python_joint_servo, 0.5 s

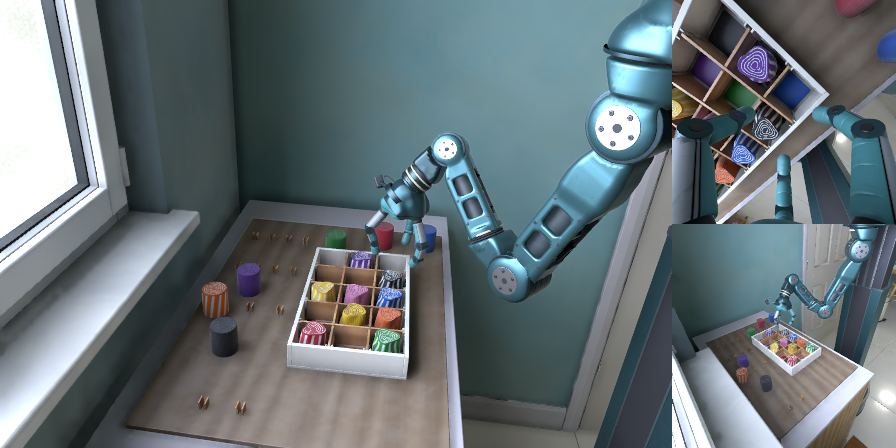R joints 43 16 124 34 -107 143, 396 -218 117, 5 -5 -100, -98 -21 -4, 77, tips 0 -47 152, 40 23 152, -41 24 152. Torso joints 629. Base. Camera 396 817 707, 11 -88 -46, -99 -14 3
arm.servo_j([0.756, 0.277, 2.170, 0.585, -1.870, 2.498])
arm.gripper.move(0.077)
arm.move_thumb(0.000, -0.047, 0.152)
arm.move_index(0.040, 0.023, 0.152)
arm.move_middle(-0.041, 0.024, 0.152)
torso.move(0.629)
base.move(0.000, 0.000, 0.000)

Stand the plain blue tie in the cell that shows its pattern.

arm.servo_j([1.002, 0.401, 1.916, 0.568, -1.794, 2.454])
arm.move_index(0.041, 0.023, 0.153)
